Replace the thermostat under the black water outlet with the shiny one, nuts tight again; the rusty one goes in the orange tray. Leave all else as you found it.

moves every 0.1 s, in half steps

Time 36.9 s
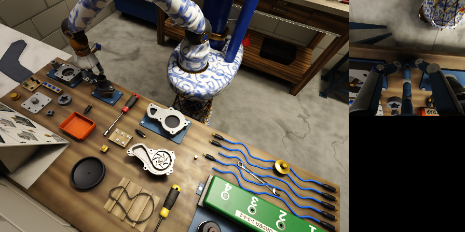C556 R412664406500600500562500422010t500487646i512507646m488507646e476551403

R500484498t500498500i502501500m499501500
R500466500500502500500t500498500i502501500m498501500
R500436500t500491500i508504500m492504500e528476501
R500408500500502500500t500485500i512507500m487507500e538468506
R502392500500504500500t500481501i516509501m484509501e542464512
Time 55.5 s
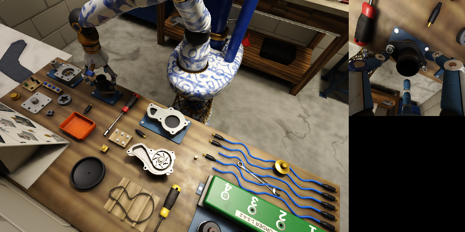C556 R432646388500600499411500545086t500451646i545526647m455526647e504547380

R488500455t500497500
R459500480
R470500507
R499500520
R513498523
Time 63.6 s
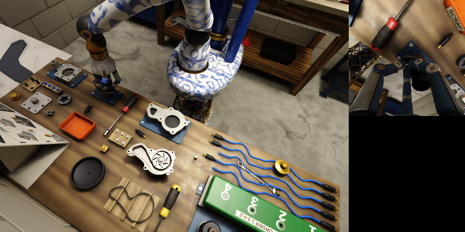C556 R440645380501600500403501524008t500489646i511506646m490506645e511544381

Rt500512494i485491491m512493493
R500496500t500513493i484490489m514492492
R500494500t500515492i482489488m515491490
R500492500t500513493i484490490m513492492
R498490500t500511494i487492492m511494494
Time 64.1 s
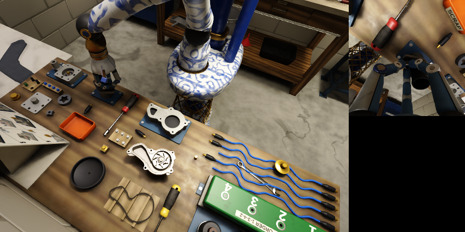C556 R440645380500600500403500524007t500489646i511506646m490506645e511543382

R496474494500502500500
R495462482500506500500
R488468451500514500500i487491492
R480486419500520500500
R474516409500522500500i486491491m512493493
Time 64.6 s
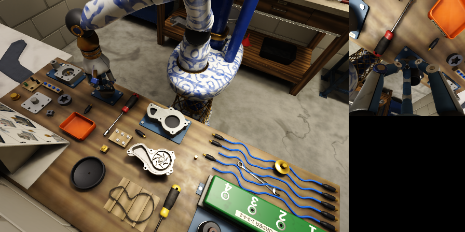C556 R437638370501600500406501533007t500489646i511506646m490506645e512546379

R478544419500522502500t500513493i484490489m514492491
R486572449500516502500t500515492i482488488m516491490e480554451
R493590478500510500500i481488487m516490489e480550461
R496588494498506500500e479540473
R500572500
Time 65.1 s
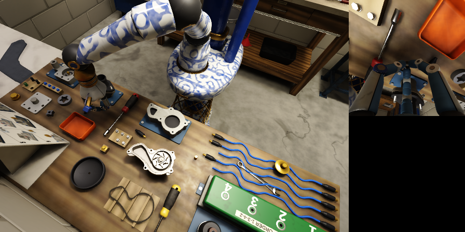C556 R434656358501600501411500545007t500489646i511506646m490506645e506559367

R502548502
R500528500
R500512500t500513493i484490490m513492492
Rt500511494i487491492m510494494
Ri486491491m511493493
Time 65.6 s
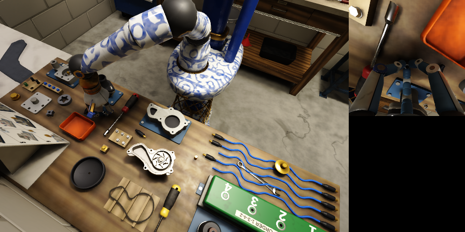C556 R434664358500600500411500546007t500489646i511506646m490506645e505562366

Rt500513493i484489490m513492492
Rt500511495i487491492m511494494
R500500500500498500500t500504498i496497498m504498498
R500500500500496500500t500499500i501500500m499500500
Rt500499500i501501500m499500500
R500498500t500498500i502501500m498501500
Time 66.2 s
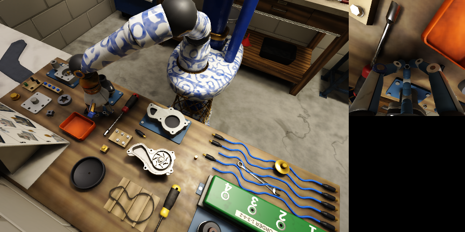C556 R434664358500600500410500544010t500487646i512507646m489507646e505562366

R500486500t500498500i502501500
R500466500500502500500t500493500i505503500m495503500
R500436500500504500500t500488500i509505500m490506501
R498414500t500484500i513508500m485508501
R500406502500496500500t500483500i516509500m483510501e521466523
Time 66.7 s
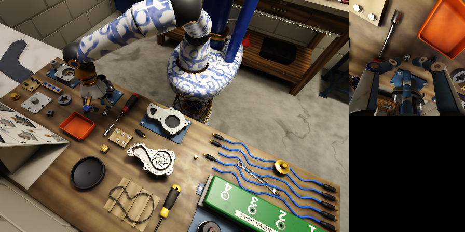C556 R434651358500600500411500545032t500475647i521512646m479512646e508556369

R500410508500488500500t500484500i515509500m484509500
R497422526502478500500m490506500
R494438546502470498500
R491456562500466498500
R491472570500466500500i501500500
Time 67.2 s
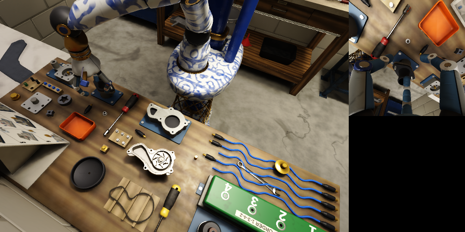C556 R433633365500600500404500528065t500459647i535521646m465520647e510546379

R493486576500466500500
R493500574500466500500
R493520560502470500500e485492517
R494532542502476500500e484502505
R497524522e488504499
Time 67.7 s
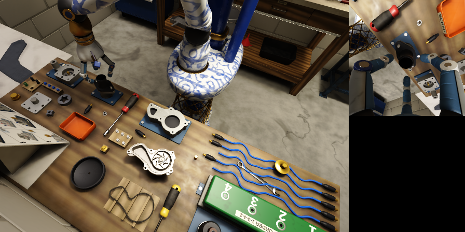C556 R431634384500600500400500496066t500459647i536520646m465520647e507541387

R500508508500496500500
hold
hold
R500522498t500503500i498499500m503499500
R500542498t500508500i493496500m507496500
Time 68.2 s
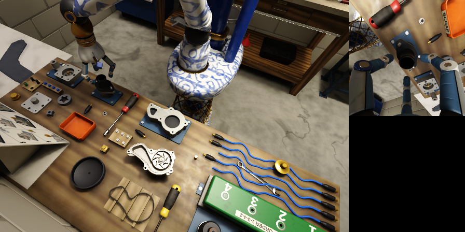C556 R431635385500600500400500494066t500459647i536520646m465520647e506542386

R498536498t500512500i490494500m510494500
R500516500t500512500i490494500m510494500
R500504502t500512500i490494500m511494500
Rt500502499i498499499m503498499
R500500500t500506498i492495497m508495497
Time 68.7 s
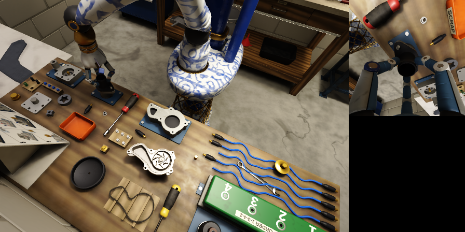C556 R431642385500600500400500495038t500473647i524514646m477513647e504544385

Rt500512495i485491493m514492493
Rt500511496i487492494m513493494
hold
R500488500m511494495
R500478500i488493495
R500468500
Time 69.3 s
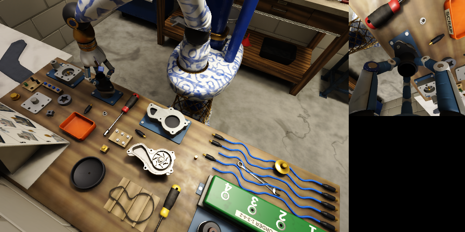C556 R431639385500600500400500495034t500475646i523513646m479512646e505543386

R494464502500494500500
R470460507500460498500
R443462512500424498500t500511496i486491494m513493494
R423476517500408500500t500513495i484490493m515491493e441518515
R417492518500404500500t500514493i482489491m517490491
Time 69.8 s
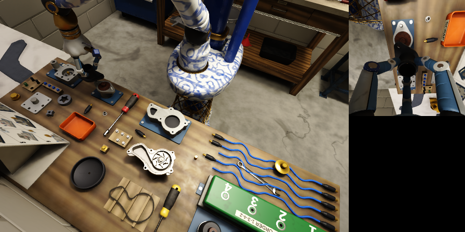C556 R418631388501600500418501443034t500475646i523513646m479512646e497543390

R415510518500404500500
R421528519498408500500t500514494
R447562512498428502500m517491492
R474590505500452502500
R492592500500476502500e473532485
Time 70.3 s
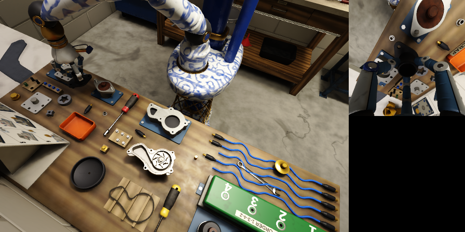C556 R403646391501600500470501405034t500476645i523513646m479512645e480553393

R500582500
R502558500
R502532500
hold
R502502500
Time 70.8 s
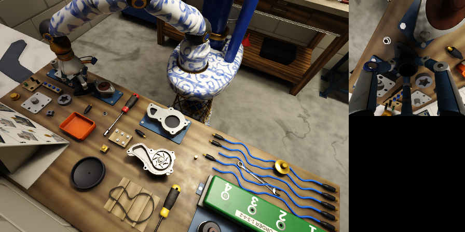C556 R403657391500600500471500404034t500476645i523513646m479512645e476558391

hold
hold
R500500500500498500500t500511496i486491494m513494495
R500500500500496500500t500504499i495497499m505498499
Rt500499500i501500500m499500500
R500496500t500499500i501501500m499500500
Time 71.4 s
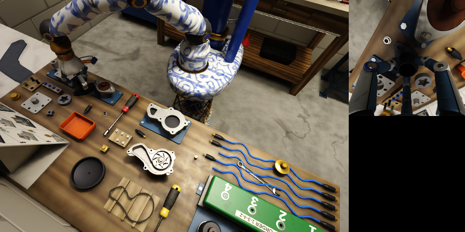C556 R403657391500600500473500404036t500474646i523513646m478512646e476557391

R500484500500502500500t500498500i501501500m499501500
R500466500500504500500t500498500i502501500m498501500
R500438500t500495500i504502500m496503500
R504416500500508500500t500495500i504502500m495503500
R526426495500538500500t500496500i503502500m496503500
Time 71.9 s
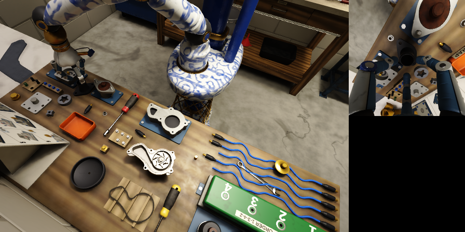C556 R404644391500600500469500405045t500469646i527516646m474515646e480553393

R551450488500570500500t500497500e555468484
R567476485500586500500m498501500e563472475
R575490483500590500500
R577500483500588498500
R575508483500586498500
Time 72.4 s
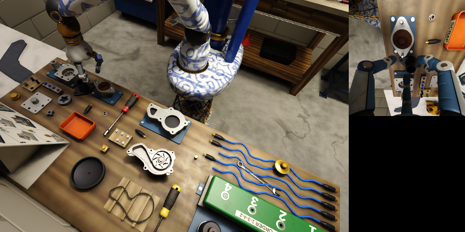C556 R419637387499600500417499445051t500466646i529517646m471516646e497544389

R561522487502576498500
R540532492502560498500
R520524497500534498500
R506508500500512500500
R500500500500502500500
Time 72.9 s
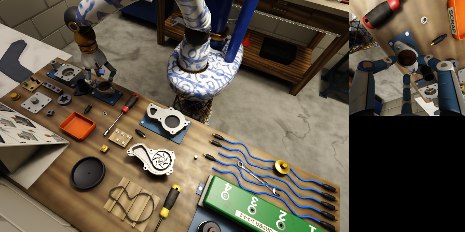C556 R431643385500600500400500495051t500466646i529517646m471517646e504544385

hold
R500502498t500502500i498499500m502499500
R500520500t500507500i493496500m507497500
R500536500t500511500i490494500m510495500e489516483
R500530500t500511500i490494500m510495500
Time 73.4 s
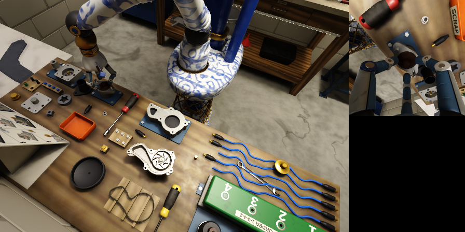C556 R431647385500600500400500495039t500472646i524514646m476514646e502546383

R500514500t500511500i490494500m510494500
Rt500511500i490494500m510494500
Rt500501500i497498499m502498499
Rt500505498i492496496m507496496
Rt500509495i488493492m511494493
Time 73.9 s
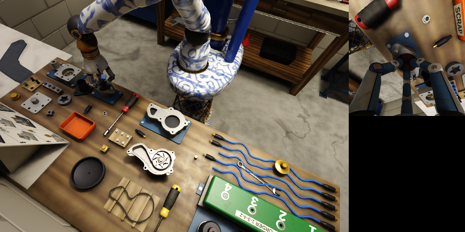C556 R431648385500600500400500495017t500483646i514508646m486508645e502546382

Rt500510495i487493493m512493494
Rt500510495m512493494
Ri488493494
R500498500
R500488500t500507497i492494496m508495496
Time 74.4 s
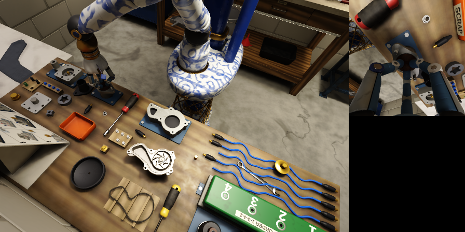C556 R431648385500600500400500495014t500484645i512507645m487507645e502546382

R500472500
R500446500m509495496
R498422496
R491416476t500509496i490493494m510494495
R480424451t500510495i488493493m512493493
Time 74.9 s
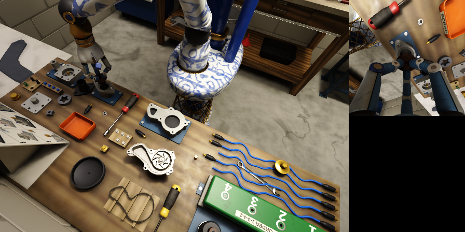C556 R430633383500600500400500495014t500484646i512507646m487507645e506542387

R467448424t500511495i486492492m513493493
R460474408i487492492e470542457
R456492400e460554452
R456500400m513493492e456558458
R456502398
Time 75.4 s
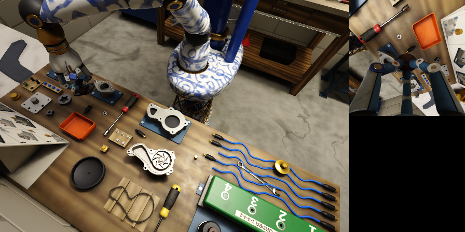C556 R420625359501600501400501495014t500484646i512507645m487507645e498553377

R456508400
R464532416
R473556437
R486568465
R495566488
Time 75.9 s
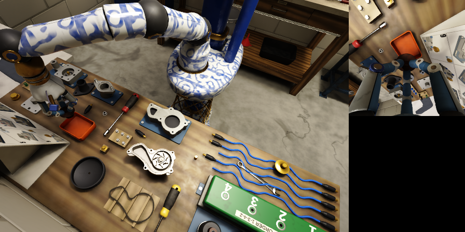C556 R412635340501600501400501494013t500484646i512507645m487507645e486569371

R500542498
hold
hold
Rt500507496i492494495m508495496
R500504502
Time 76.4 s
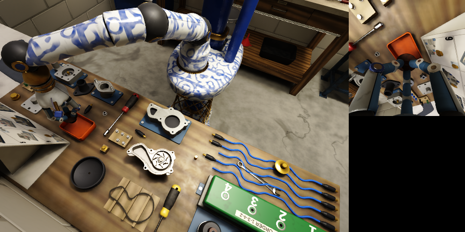C556 R412641339500600500400500494014t500484646i512507645m487507645e486570370

R502528500t500507497
R506552498t500508497
R506560498e507520482
R504554500t500509496i490494495m510494495
R500538502t500511495i489493494m511493494
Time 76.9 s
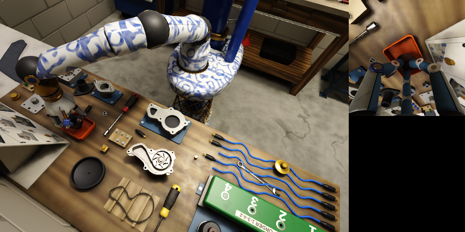C556 R413653339501600500400501495014t500484646i512507645m487507645e487573367

R500522502t500512494i487492492m513493492
R500510500t500510495i490493494m510494494
Rt500511495i488492493m512493493
Rt500511495i487491492
Rm513492493
Rt500508496i490493495m510494495
Rt500503499i497498499m503498499
R500502500500498500500t500499500i501500500m499500500
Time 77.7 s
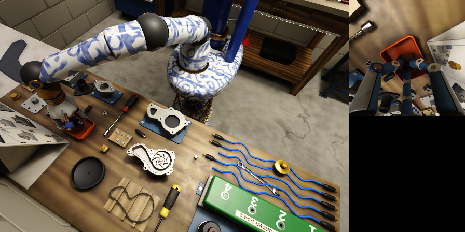C556 R413656339500600500400500494014t500484646i512507646m487507645e487575366

Rt500499500i501501500m499501500
R500498500t500498500i502501500m499501500
R500482500t500498500i502501500m498501500
R502460500500502502500t500494500i506503500m495503500
R510432498t500492500i509505500m492505500
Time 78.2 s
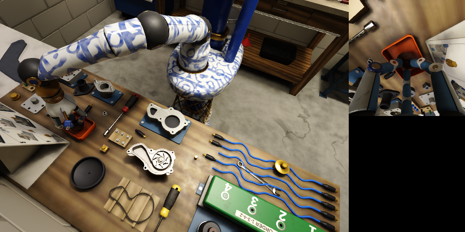C556 R413652339500600500400500494022t500480646i516509646m484509645e488573367

R524414495500502500500t500493501i508505501m493504501
R550418492m495503501
R577436487
R595456482t500499500e582450500
R603474481m499501500e588458500
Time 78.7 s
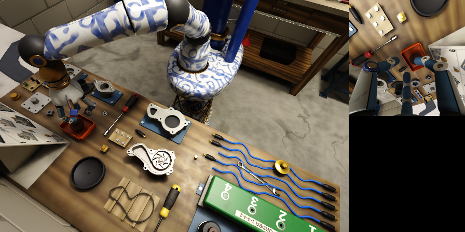C556 R428633336499600500400499495038t500473647i523514647m477513646e502559369

R609490479
R609498479
R609500479
R607500481
R607500481e571476519
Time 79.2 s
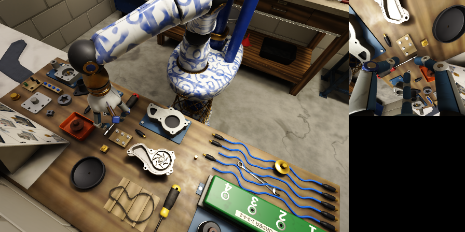C556 R457632331499600500400499495039t500473647i523514647m476514646e525549373

R607500481e569482519
R607500479e563484523
R607498479e559484527
R607498479e555488526
R607500479e553490526
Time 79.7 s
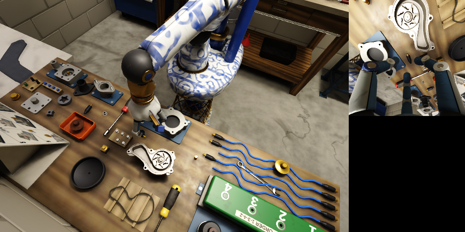C556 R487632325499600500400499495039t500473647i523514647m476514646e542544380

R607500481e549494524
R607500481e547496524
R607500481e545500522
R607500479e545502520
R605500479e541506518
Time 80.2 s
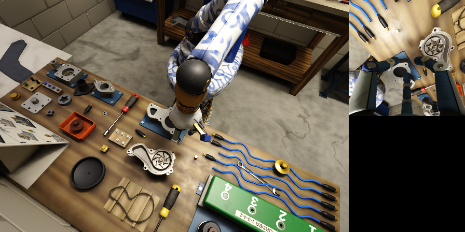C556 R516632320499600500400499495039t500473647i523514647m476514646e556543386

R607500479e541508516
R607500481e542510512
R607498479e540514510
R607500479e538518508
R605500479e538520506
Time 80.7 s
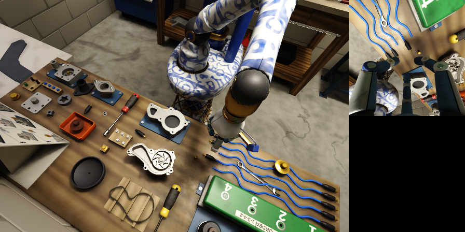C556 R545632314499600500400499495039t500473647i523514647m476514646e567547389

R605500479e538522502
R607500481e536524500
R607500479e534528498
R607500479e532532493
R605500479e531536489
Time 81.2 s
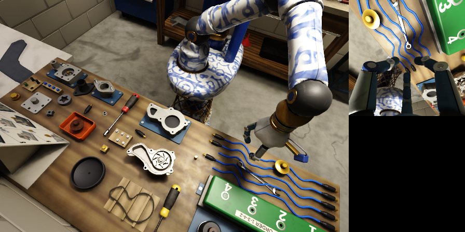C556 R575632309499600501400499495039t500473647i523514647m476514646e577554388

R607500479
R607500479
R603506479498500498500
R585530482
R563558487
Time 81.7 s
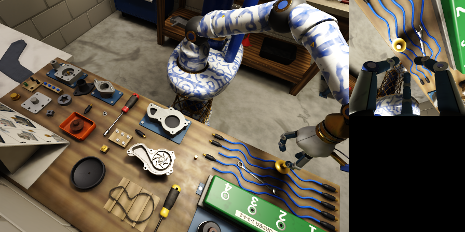C556 R602635304499600500400499495039t500473647i523514647m476514646e584567382

R534570494
R510566496
R498538500
R498512500
hold
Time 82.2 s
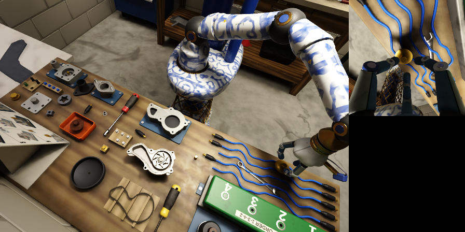C556 R606648303500600500400500495039t500473647i523514647m476514646e586573380

hold
R506530504t500503500i498499500m502499500e514516505
R512556511t500509500i493496500m506496500
R510546508t500512500i489494500m509494500
R502520502t500512500i489494500m510494500
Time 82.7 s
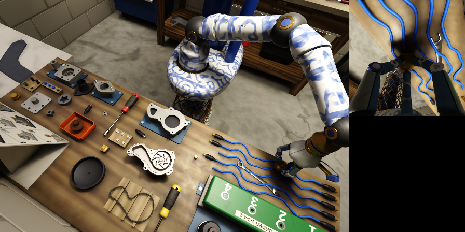C556 R608656304500600500400500495026t500480647i518511647m481511646e589576381

Rt500505500i495497500m509495500
Rt500500499i499499500m504498500
Rt500504498i495497497m503498498
Rt500509496i489493494m508495495
Rt500512495i486492492m510494493
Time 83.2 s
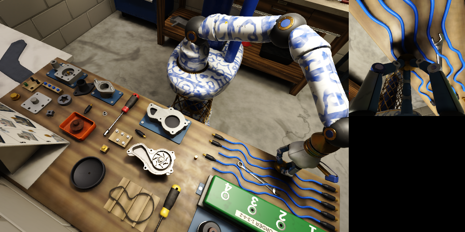C556 R608656304500600500400500495014t500486646i513508647m486508646e589576381

R500496500t500510496i487493493m511494494
R500480500
R498458502i487492493m511493494
R492432504
R482410507t500511495i486491492m512492493
